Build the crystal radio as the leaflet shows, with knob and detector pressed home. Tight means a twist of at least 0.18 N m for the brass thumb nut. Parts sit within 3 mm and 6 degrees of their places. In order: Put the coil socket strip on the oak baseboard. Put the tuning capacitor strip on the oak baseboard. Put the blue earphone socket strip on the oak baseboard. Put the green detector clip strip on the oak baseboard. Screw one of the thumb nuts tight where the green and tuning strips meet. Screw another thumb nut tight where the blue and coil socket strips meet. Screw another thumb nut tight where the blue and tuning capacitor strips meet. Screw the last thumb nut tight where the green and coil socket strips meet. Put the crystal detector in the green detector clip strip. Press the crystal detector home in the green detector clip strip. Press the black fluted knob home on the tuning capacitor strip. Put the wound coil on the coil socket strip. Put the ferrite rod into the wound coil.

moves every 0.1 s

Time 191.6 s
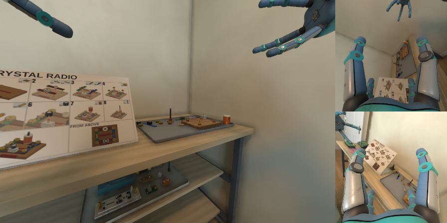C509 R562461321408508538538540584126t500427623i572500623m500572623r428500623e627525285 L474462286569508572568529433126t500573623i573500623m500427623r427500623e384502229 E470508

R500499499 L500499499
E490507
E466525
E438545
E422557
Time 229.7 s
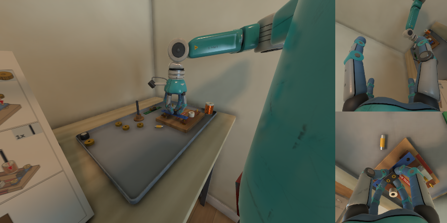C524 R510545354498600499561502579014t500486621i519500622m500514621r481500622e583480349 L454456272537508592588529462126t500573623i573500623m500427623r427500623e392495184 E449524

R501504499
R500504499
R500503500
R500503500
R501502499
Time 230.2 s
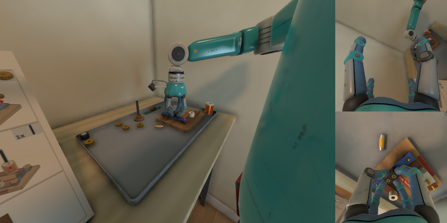C524 R510548354498600499561502579014t500486621i519500622m500514621r482500622e583481349 L454456272537508592588529462126t500573623i573500623m500427623r427500623e392495184 E449524

R501501499i476499487m500485492r524499486
R500501500i476499486r524499485
R500502500i476499486r524499485
Ri476499486r524499485
R501502499i476499486r524499486
Ri476499486r524499486
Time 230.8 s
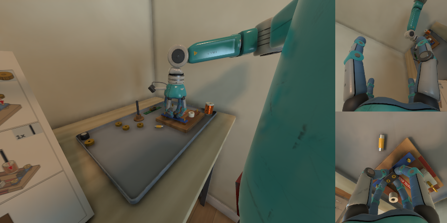C524 R510549354498600499561502579014t500486621i519500622m500514621r482500622e582482349 L454456272537508592588529462126t500573623i573500623m500427623r427500623e392495184 E449524

R500499500i476499486r524499486
R501499500i476499486r524499486
Ri476498486r524498486
R501499499i476498486r524498486
Ri476498486r524498485
Ri476498486r524498485
Rt500510495i479499489m500487494r521499488
Rt500504498i491499496m500495498r509499496
Rt500499500i501500500m500501500r499500500
Rt500498500i502500500m500502500r498500500
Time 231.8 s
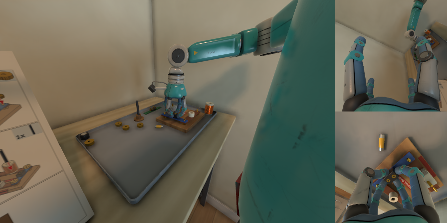C524 R510549354498600499561502579017t500484621i520500622m500515621r480500622e583482349 L454456272537508592588529462126t500573623i573500623m500427623r427500623e392495184 E449524

Rt500497500i503500500m500503500r497500500
Rt500496500i503500500m500504500r497500500
Rt500493501i505500500m500508501r495500500
Rt500493501m500508501
Ri502500501m500507502r497500501
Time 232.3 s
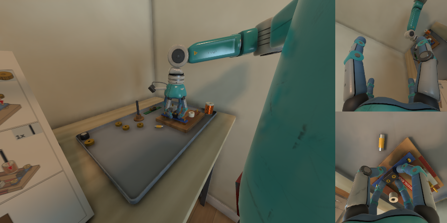C524 R510549354498600499561502579033t500477622i525500622m500523622r475500622e583482349 L454456272537508592588529462126t500573623i573500623m500427623r427500623e392495184 E449524

Rt500497501i501500501m500504501
Rt500498501
R500489501500503501500
R499478502499506503500m500501500
R495476507496517506500
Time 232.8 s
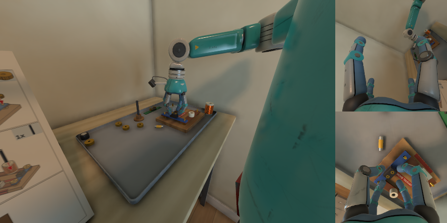C524 R510543355495600498566505575038t500474623i526500623m500526623r474500623e583479349 L454456272537508592588529462126t500573623i573500623m500427623r427500623e392495184 E449524

R490480513492530510500
R488486517488537512500
R489490517486537511500
R489492517484536510500
R488494517482536509500
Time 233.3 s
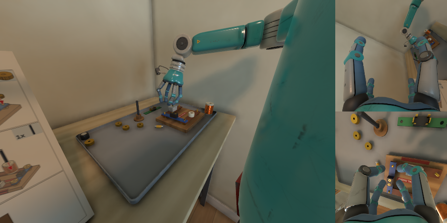C524 R503537364471594485594531513038t500474623i526500623m500526623r474500623e586478348 L454456272537508592588529462126t500573623i573500623m500427623r427500623e392495184 E449524

R487495517480536508500
R488496516479535507500
R488496517477534507500
R488496517476532506500
R489497515475529504500
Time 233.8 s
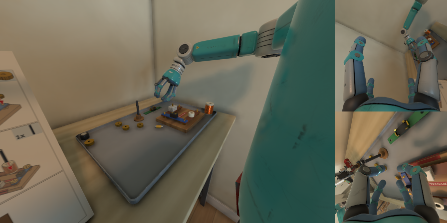C524 R495536373447580473575531442038t500474623i526500623m500526623r474500623e585483348 L454456272537508592588529462126t500573623i573500623m500427623r427500623e392495184 E449524

R490496514476526503500
R492496511482519502500
R495497507488512502500
R498499503494506501500
R500499500
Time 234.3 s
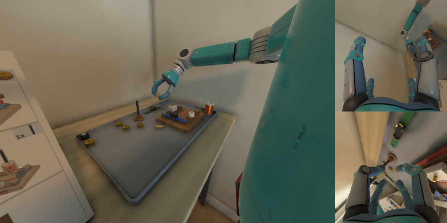C524 R492535377437571469556515419038t500474623i526500623m500526623r474500623e582488348 L454456272537508592588529462126t500573623i573500623m500427623r427500623e392495184 E449524

R500499499500500500500
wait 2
R501498500
Rt500499501i502500501m500501501r498500501
Rt500489503i515500503m500511503r485500503
Rt500473504i537500502m500527504r463500502
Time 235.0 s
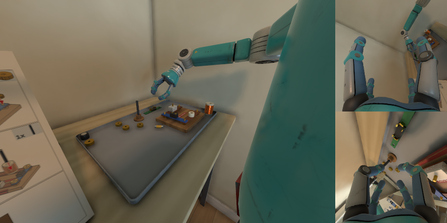C524 R492535377437571469557515419049t500469625i533500625m500531625r467500625e582488349 L454456272537508592588529462126t500573623i573500623m500427623r427500623e392495184 E449524

Rt500464501i557500492m500539501r443500492
Rt500467498i551500487m500538497r449500487
Rt500477496i534500486r466500486
Rt500487497
Rt500494498i510500493r490500492
